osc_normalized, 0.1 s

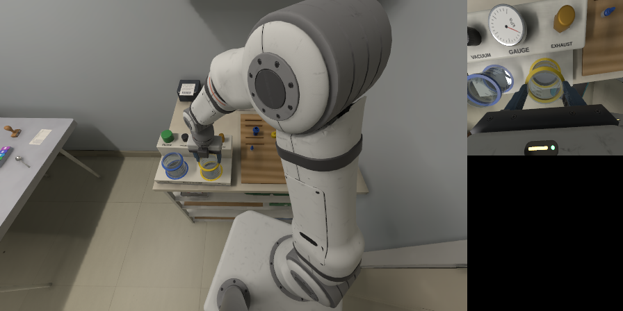R 289 387 135, 0 -1 -100, 27 -96 1, 71. Base. Head 20 57. Camera -11 174 717, 51 19 -84, 35 -94 0

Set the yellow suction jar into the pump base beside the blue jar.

[0.000, 0.000, -0.016, 0.000, 0.000, 0.000, -0.11, 0.000, 0.000, 0.000, 0.000, 0.000]
